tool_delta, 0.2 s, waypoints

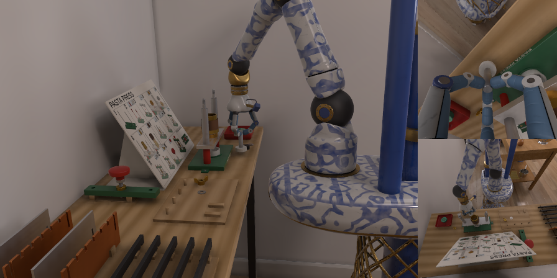R 92 402 1374, 0 100 1, -100 0 -7, 11, tips 0 -13 132, 12 7 132, -11 7 132. Base. Camera 1273, -1 29 96, 100 5 0

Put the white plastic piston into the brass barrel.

R500500466499500499489t500509494i488493490m512493490 B500500500
